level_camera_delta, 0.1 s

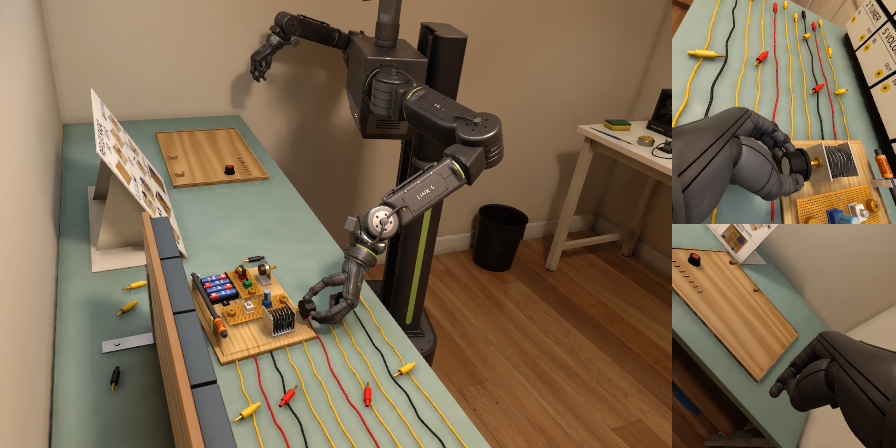R -214 498 1882, 0 100 0, -85 0 -53, 0, tips 9 51 94, 16 31 99, 7 48 107, -9 36 47, -18 35 42. L 5 631 823, -87 46 -17, -42 -51 75, 22, tips 12 -20 105, 20 -54 105, 5 -56 106, -8 -36 47, -18 -35 43. Base. Camera 679, 4 48 88, 100 -8 0

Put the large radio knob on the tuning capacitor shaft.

R500500500500500500500t501494505i505506503m498491496r500501499l500501498 L498499498500500500485t501486496i499506498m500507497r500500500l501500501
